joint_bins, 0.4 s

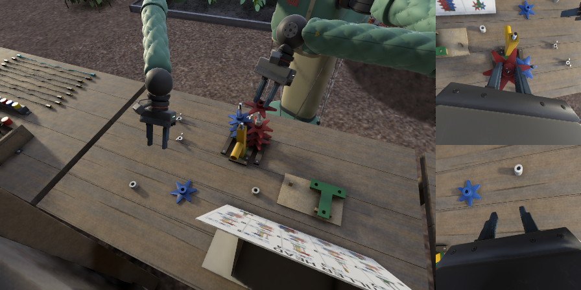R joints 93 22 -103 78 -104 50 -144, 1009 24 91, 49 26 -83, 47 -88 0, 47. L joints 98 58 -94 130 62 -80 77, 709 229 206, 56 3 -83, 5 -100 0, 27. Torso joints 592. Camera 1178 544 698, -40 -47 -79, -71 70 -6

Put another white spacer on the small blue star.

115 97 135 58 147 124 93 108 128 128 128 128 128 128 128 0 128
